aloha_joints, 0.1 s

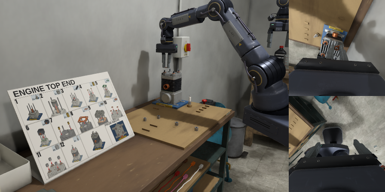R joints -14 5 20 99 -18 88 36, 341 -125 1209, 0 0 -100, 0 -100 0, 110. L joints 4 36 -28 59 -2 79 113, 536 446 1094, 0 0 -100, 65 76 0, 16. Torso joints 575. Base. Camera -724 959 1298, 92 -28 -27, -29 -96 0
[0.078, 0.629, -0.485, 1.030, -0.038, 1.376, 1.978, 0.15, -0.245, 0.085, 0.345, 1.731, -0.318, 1.535, 0.636, 1.00, 0.575, 0.000, 0.000, 0.000]

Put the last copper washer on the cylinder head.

[0.039, 0.735, -0.475, 0.886, -0.015, 1.439, 2.077, 0.12, -0.245, 0.085, 0.345, 1.731, -0.317, 1.535, 0.636, 1.00, 0.575, 0.000, 0.000, 0.000]
